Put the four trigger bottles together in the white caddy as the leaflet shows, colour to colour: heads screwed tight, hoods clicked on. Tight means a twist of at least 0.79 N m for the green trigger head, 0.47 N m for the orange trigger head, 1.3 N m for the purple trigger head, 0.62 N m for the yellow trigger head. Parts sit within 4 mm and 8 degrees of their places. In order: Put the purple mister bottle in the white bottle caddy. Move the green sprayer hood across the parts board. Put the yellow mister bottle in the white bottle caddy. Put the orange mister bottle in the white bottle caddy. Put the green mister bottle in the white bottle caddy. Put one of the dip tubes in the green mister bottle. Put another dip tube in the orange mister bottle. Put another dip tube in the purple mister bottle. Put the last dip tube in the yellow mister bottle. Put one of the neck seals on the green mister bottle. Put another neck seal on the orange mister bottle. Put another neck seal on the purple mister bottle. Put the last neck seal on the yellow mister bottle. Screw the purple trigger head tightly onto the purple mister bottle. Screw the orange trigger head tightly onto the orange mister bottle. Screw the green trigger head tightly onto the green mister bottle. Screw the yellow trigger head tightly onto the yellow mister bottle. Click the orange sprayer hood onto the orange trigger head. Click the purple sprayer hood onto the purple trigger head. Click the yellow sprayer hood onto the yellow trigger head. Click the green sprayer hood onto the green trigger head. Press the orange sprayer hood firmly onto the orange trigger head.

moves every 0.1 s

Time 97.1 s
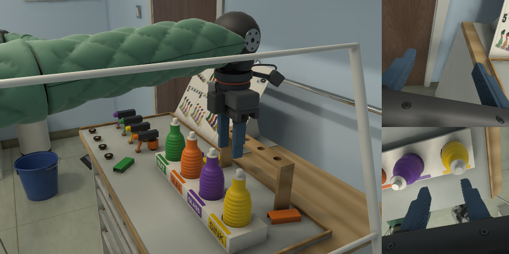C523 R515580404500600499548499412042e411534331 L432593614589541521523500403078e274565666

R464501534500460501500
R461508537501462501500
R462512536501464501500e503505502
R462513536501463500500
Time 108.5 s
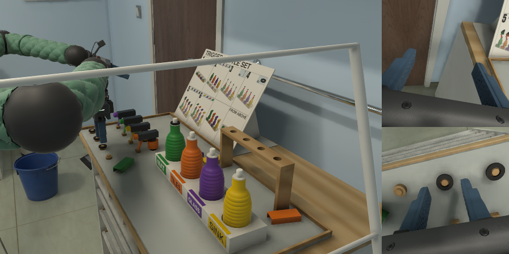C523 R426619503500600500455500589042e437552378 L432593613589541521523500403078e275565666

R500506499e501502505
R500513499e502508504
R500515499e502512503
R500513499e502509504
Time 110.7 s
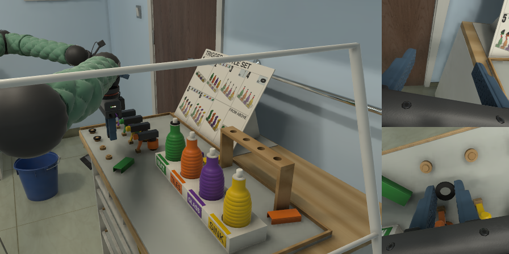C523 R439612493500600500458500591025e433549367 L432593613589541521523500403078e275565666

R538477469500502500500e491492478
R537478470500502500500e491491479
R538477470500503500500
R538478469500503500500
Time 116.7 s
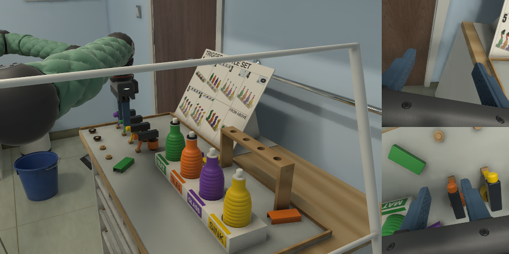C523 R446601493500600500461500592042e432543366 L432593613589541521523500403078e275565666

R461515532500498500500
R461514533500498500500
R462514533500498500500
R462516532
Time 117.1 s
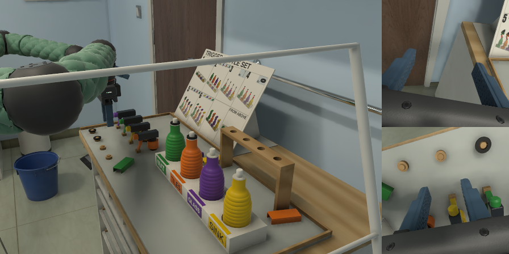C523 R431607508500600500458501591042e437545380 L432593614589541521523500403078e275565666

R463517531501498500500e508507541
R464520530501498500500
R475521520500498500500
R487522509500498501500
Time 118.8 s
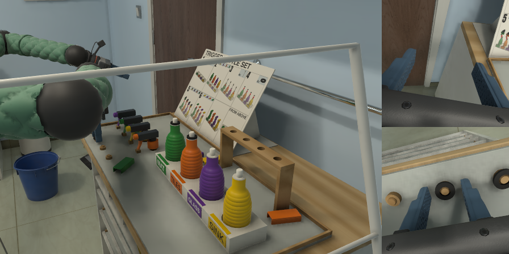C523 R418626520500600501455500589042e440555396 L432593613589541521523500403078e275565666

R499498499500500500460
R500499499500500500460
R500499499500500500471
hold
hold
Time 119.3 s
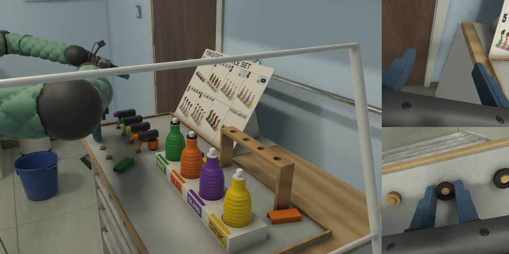C523 R418626520500600500455500589025e440555396 L432593613589541521523500403078e275565666

R499494499
R499485499500501500500
R503475494500502500500
R510465487500503500500
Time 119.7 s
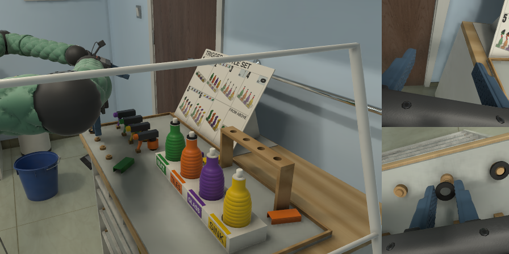C523 R419619518500600500457500590025e440552395 L432593614589541521523500403078e275565666

R519464477500504500500
R527469469500504500500e493484470
R534476463500504500500
R537480461500504500500
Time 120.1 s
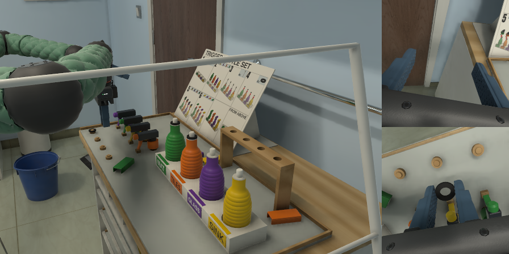C523 R432607505500600501462499592025e437545381 L432593613589541521523500403078e275565666

R536484460500503500500
R537485460500503500500
R536486461500504500500
R536486460499504499500e490497472
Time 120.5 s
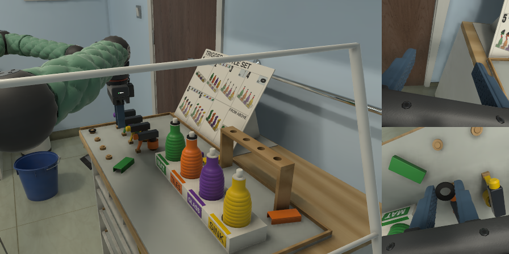C523 R447601489500600501467499594025e432545365 L432593613589541521523500403078e274565666

R537486459499504499500e489496472
R538485459500504500500e489498474
R537486459500504500500e489500476
R536485460500503499500e490500479
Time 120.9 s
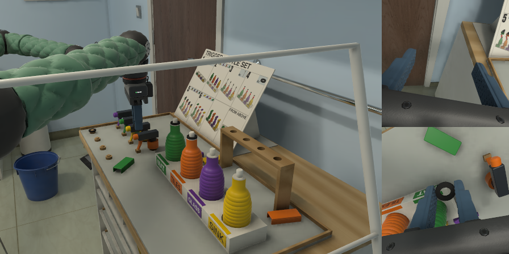C523 R463596471500600500472500596025e426543352 L432593613589541521523500403078e274565666

R537485459500504499500e490500480
R537485460500504500500e491499483
R537486460500504500500
R537485459499503500500
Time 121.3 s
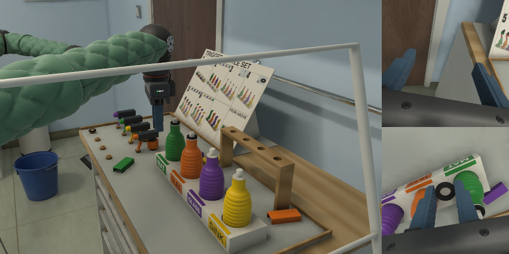C523 R478590455500600501477499597025e421542343 L432593613589541521523500403078e274565666

R537485459499504499500
R538485459500504499500
R536486460500503499500e496499494
R537486459500503500500e497498496
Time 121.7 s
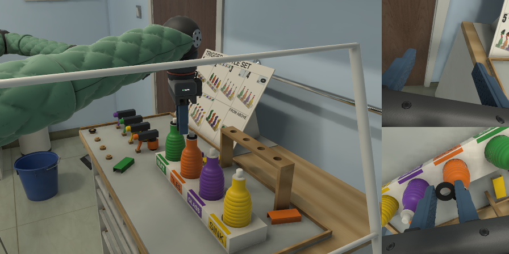C523 R494584437500600501482499598025e417542337 L432593613589541521523500403078e274565666

R536487461500503500500e500499500
R537490460500504499500e501501501
R530498466500504499500e502503502
R519509478499503499500e503507503
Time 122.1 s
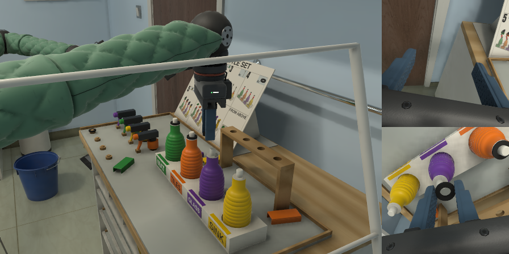C523 R508582422500600501487499599025e416542335 L432593613589541521523500403078e274565666

R508513490499502499500e504507504
hold
hold
R498498499
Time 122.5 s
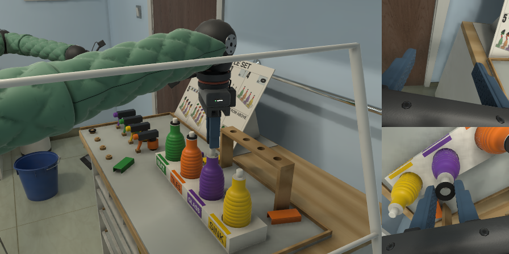C523 R509585421501600500488500599025e416543335 L432593613589541521523500403078e274565666

hold
hold
hold
R499501499
R499503499501500501500
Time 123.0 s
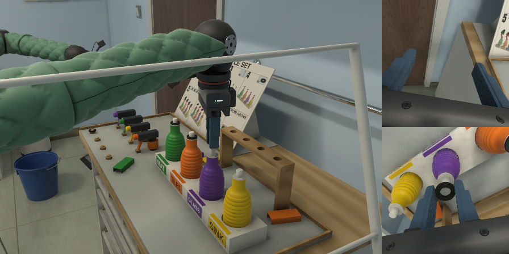C523 R509586421501600500488500599025e416543335 L432593613589541521523500403078e274565666

R499505499
R499505499
R499504499
R499504499
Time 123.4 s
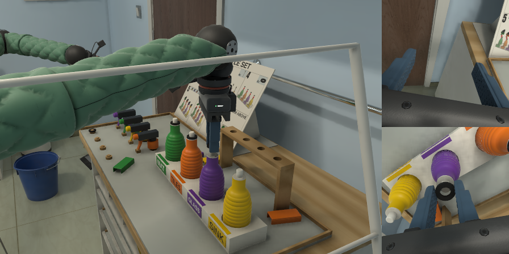C523 R509588421500600501488499599025e416544335 L432593613589541521523500403078e274565666

R499505499
R499505499
R499504499
R499504500
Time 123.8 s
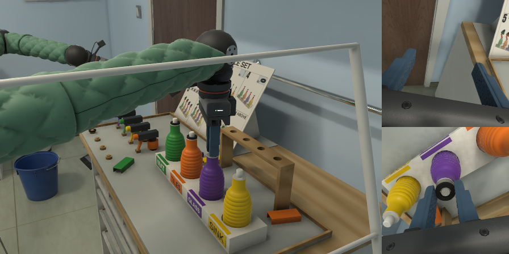C523 R509590421500600501488499599025e416545335 L432593613589541521523500403078e274565666

R499505500
R500504500
R500502499
R499499499
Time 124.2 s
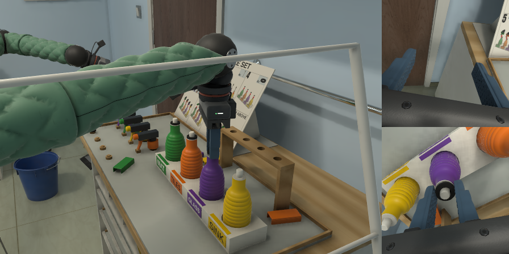C523 R509592421500600501488499599025e417546335 L432593613589541521523500403078e274565666

hold
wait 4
R499499499500500500517
hold
hold
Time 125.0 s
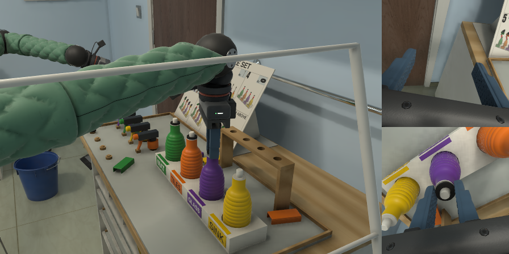C523 R509592422500600500488500599029e417546335 L432593613589541521523500403078e274565666

hold
hold
hold
R498494499
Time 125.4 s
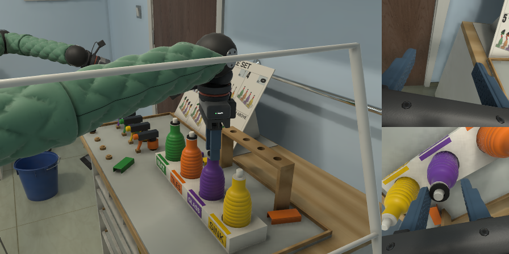C523 R509592422500600500488500599042e417546335 L432593613589541521523500403078e274565666

R497482501500499500500
R491473508500497500500
R478475521500496500500
R468484533500496500500
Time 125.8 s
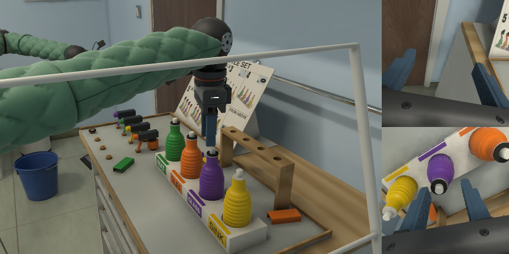C523 R505584426500600500485500599042e417543336 L432593613589541521523500403078e274565666

R464496538500496500500
R462506540501497500500e507500511
R462510540501497500500
R462510540500497500500
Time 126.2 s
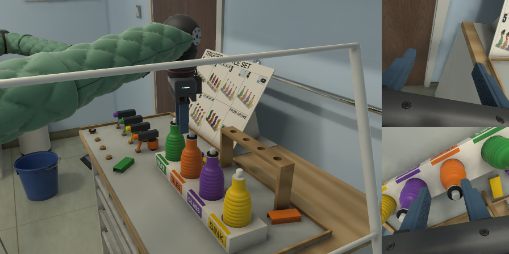C523 R490585443500600501480499598042e418542339 L432593613589541521523500403078e274564666

R463511539500497500500
R462512540500496500500
R462511540501496501500e513502523
R462511540501497501500
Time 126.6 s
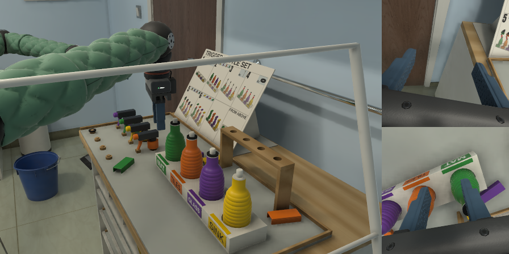C523 R475590461500600500475500597042e423542346 L432593613589541521523500403078e274564666

R463510539500497500500
R462512539500496500500
R462511540500496500500
R462511540501497501500e514502532
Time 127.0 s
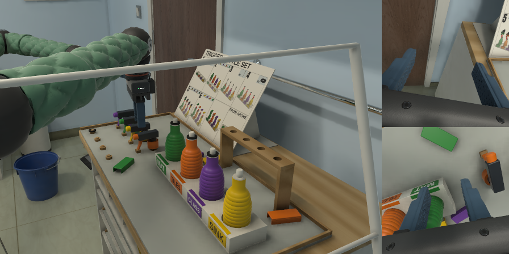C523 R460595478500600500470500596042e428543356 L432593613589541521523500403078e274564666

R462510540501497500500
R462511539500497500500
R462511539500496500500
R464511539501496500500
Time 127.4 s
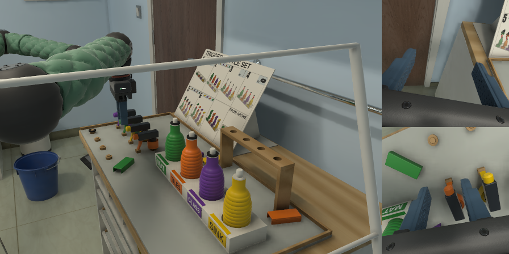C523 R445600496500600500466500594042e433544370 L432593614589541521523500403078e275565666

R463511539501497500500e512505542
R461511540500497501500e511503546
R462510539500497500500
R463511539500497500500
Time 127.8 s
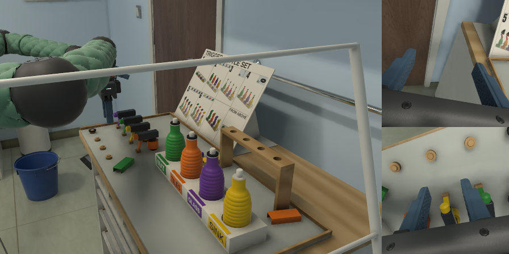C523 R430606513500600500462500592042e438544387 L432593613589541521523500403078e275565666

R462511540501497500500
R462513539501497500500
R464514537501497500500
R469517532500497500500e502509544
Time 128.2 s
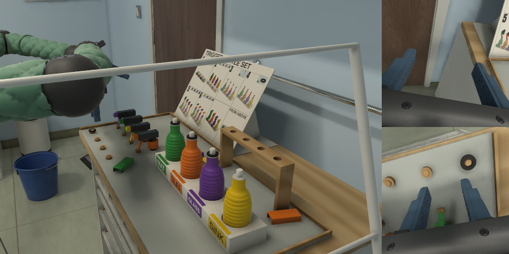C523 R415611530500600500458500591042e440547407 L432593614589541521523500403078e275565666

R479520521500497500500
R490518509
R497511501501499500500
hold
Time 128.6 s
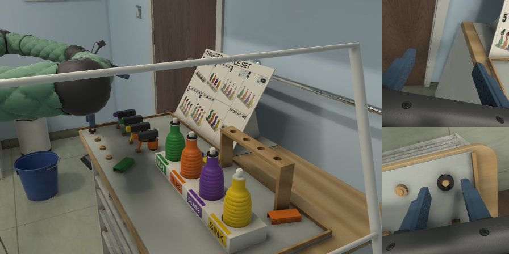C523 R409619536500600500455500589042e441550415 L432593613589541521523500403078e275564666

hold
hold
hold
R500506500
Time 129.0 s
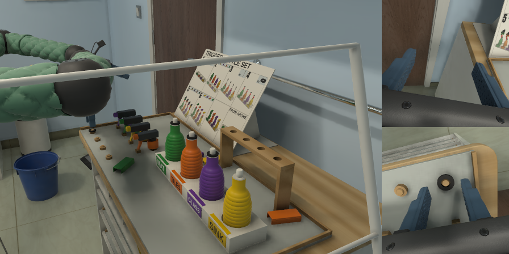C523 R409619536500600500455500589042e441550415 L432593614589541521523500403078e275564666

R500513500
R500516500
R500513500500500500500
R499507499
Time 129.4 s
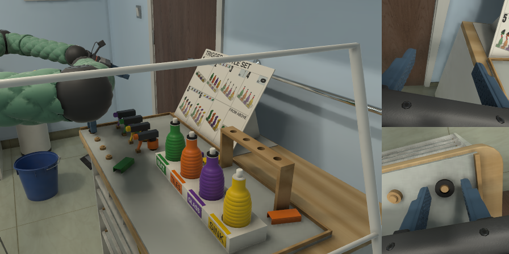C523 R410625537500600500455500589042e441554415 L432593613589541521523500403078e275564666

hold
R499499499500500500500
hold
R499499499500500500460
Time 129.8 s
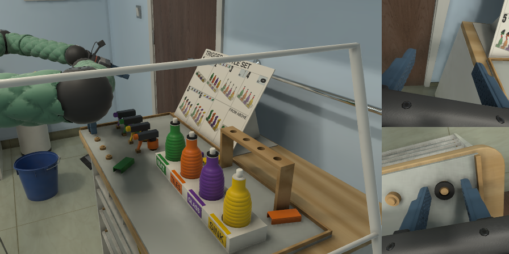C523 R410626537500600500455500589042e441555416 L432593613589541521523500403078e275564666

R499498498500500500460
R499498498500500500460
R500498499500500500466
hold
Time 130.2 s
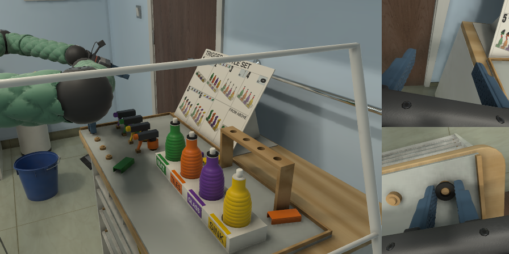C523 R410626537500600500455500589025e441555415 L432593613589541521523500403078e275564666

hold
R499497499
R499490498
R501481496500501500500
R510473486500503500500
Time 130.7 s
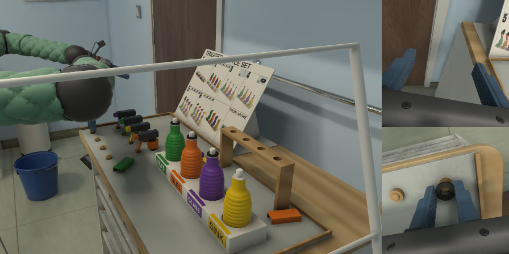C523 R410622536500600500455500590025e441553415 L432593613589541521523500403078e275564666

R520470475500505500500
R528474464500505500500
R532480458500504500500
R535484456500504500500e495493455
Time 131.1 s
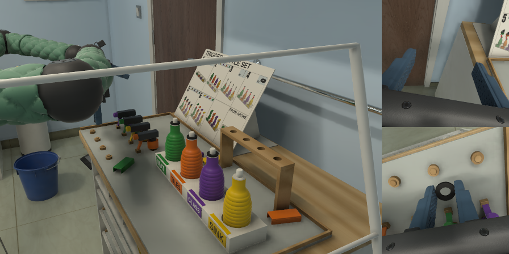C523 R421612523500600500461500592025e440548398 L432593613589541521523500403078e275564666

R535486456500504500500
R535487457500505500500
R535487456500505500500
R536487455499505500500
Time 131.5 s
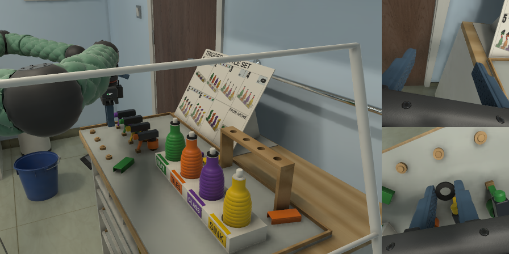C523 R436607504499600501468499595025e436546378 L432593614589541521523500403078e275565666

R535487456499504500500e490498464
R534487456500504499500e489498466
R535487455500505499500e488499466
R535488455500505500500e488501470
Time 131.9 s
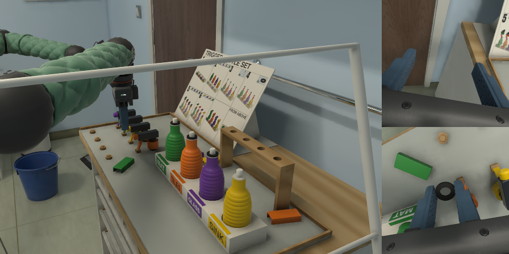C523 R450602486500600500474500596025e430545361 L432593613589541521523500403078e275564666

R536487455500505500500e487499470
R536487456500504500500
R535487456499504500500
R536487455499505499500
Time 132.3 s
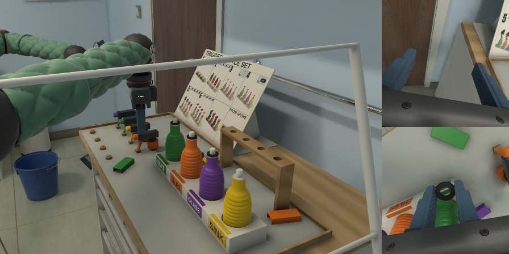C523 R465597467499600500480500598025e424544348 L432593613589541521523500403078e274565666

R535487455500505499500
R535487455500504500500e490499483
R535487455500504500500e491497486
R535487456500505499500
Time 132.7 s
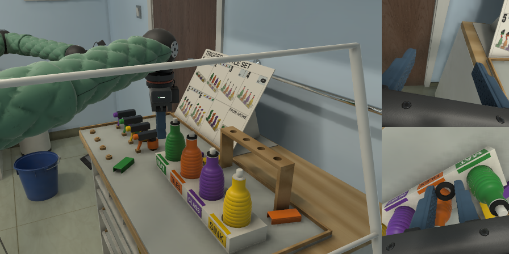C523 R480592448499600500486500599025e418543338 L432593613589541521523500403078e274565666

R535487456500505499500
R535487456499504500500
R535487456499504500500
R535488457500505499500e497499496
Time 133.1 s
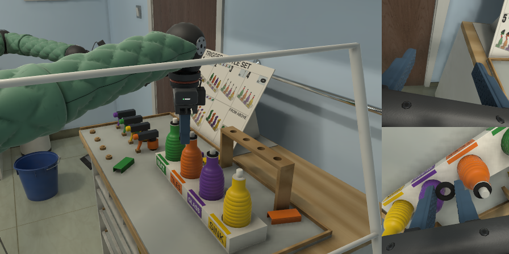C523 R496587429499600500493500600025e415544333 L432593613589541521523500403078e274565666

R534487456500505499500e498497498
R536487454500504499500e500496501
R535488456500503499500
R535491456500504500500
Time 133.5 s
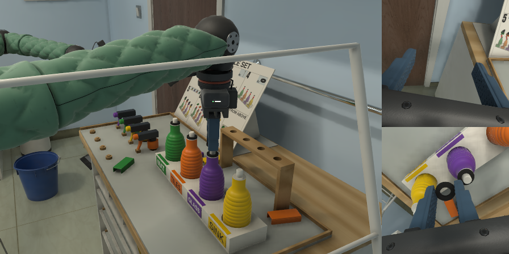C523 R510582411500600500499500600025e413542331 L432593613589541521523500403078e274565666

R533495458499504500500
R524505469499504499500
R513513483499504499500
R504511492
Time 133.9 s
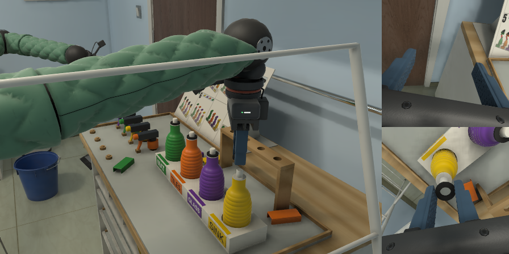C523 R521584398500600500505500600025e414544331 L432593613589541521523500403078e274565666

R500503498
hold
hold
hold
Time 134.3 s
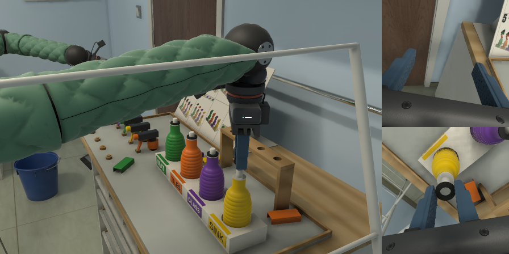C523 R521585397500600499506501600025e414544331 L432593613589541521523500403078e274565666

hold
R499501499
R498503499501500500500
R498504499
R499504499
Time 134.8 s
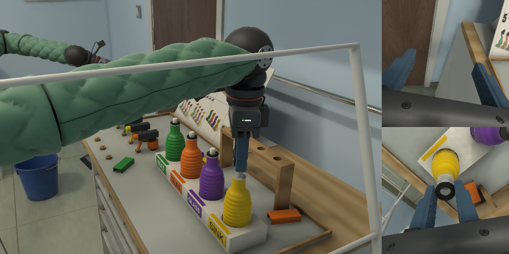C523 R521587397500600500506500600025e413545331 L432593613589541521523500403078e274565666

R499504499
R499505499
R499505499
R499505499
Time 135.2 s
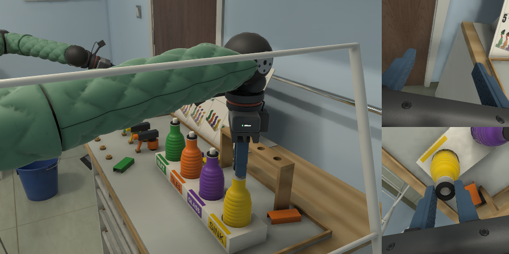C523 R521589398500600500506500600025e413546331 L432593613589541521523500403078e274565666

R499504499
R499505499
R499505499
R499504498
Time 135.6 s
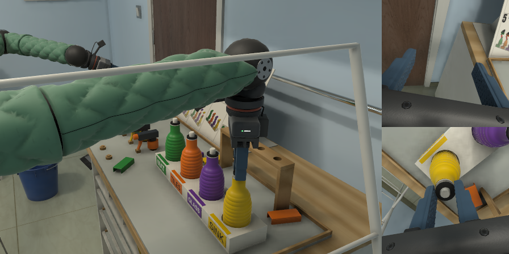C523 R521592398500600500506500600025e414547331 L432593613589541521523500403078e274565666

R499502498
R499499499
hold
hold
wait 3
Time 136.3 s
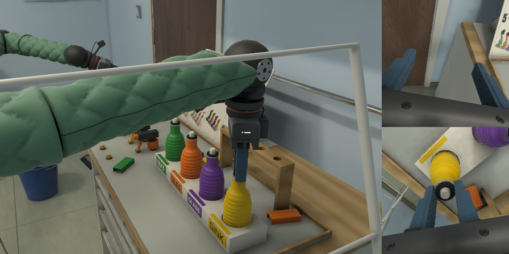C523 R521592398500600500506500600025e414547331 L432593613589541521523500403078e274565666

R499499499500500499519 L504503491
R499497499 L509508483
R498485500500499500500 L515514474
R496472503501498500500 L517517471
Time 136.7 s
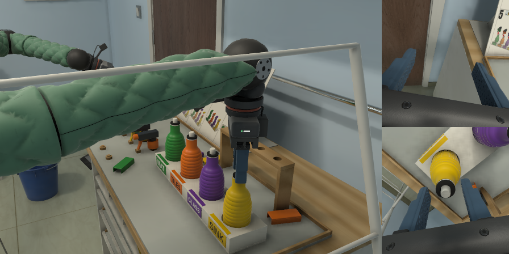C523 R521590398500600500505500600044e413546331 L436596607589541521523500403078e282565667

R489465515500496500500 L515515473
R482467529500494500500 L510510480
R475476541500494500500 L504504490
R473490545500495500500e509494515 L500500497500501500500
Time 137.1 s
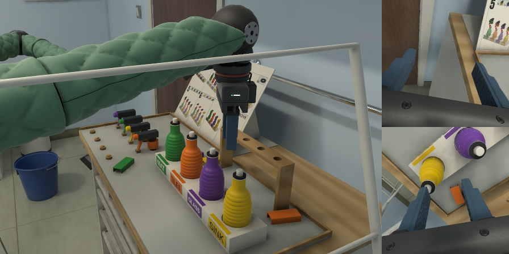C523 R515578409500600500498500600044e414541333 L441602599589541521523500403078e294566667

R471500547500496500500
R472504548500496500500
R472506548501496500500
R473506547501496500500
